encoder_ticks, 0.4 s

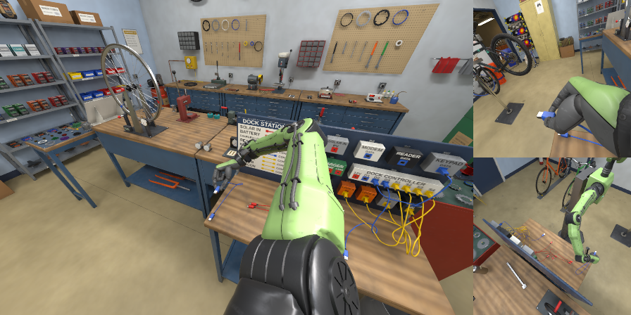R joints -43 98 72 59 128, 405 -456 220, -14 73 -67, 99 13 -6, 2, tips 16 35 124, 16 59 124, 7 45 62, -10 43 56. Torso joints 832. Base. Head -60 36. Camera 94 -77 724, 41 -70 -58, -86 -50 0
1564,3167,2868,2725,3499,2,16,35,124,16,59,124,7,45,62,-10,43,56,832,0,0,2048,1367,2452

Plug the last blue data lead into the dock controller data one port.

1565,3167,2868,2724,3500,0,17,59,114,20,35,113,7,44,63,-10,42,56,832,0,0,2048,1368,2452
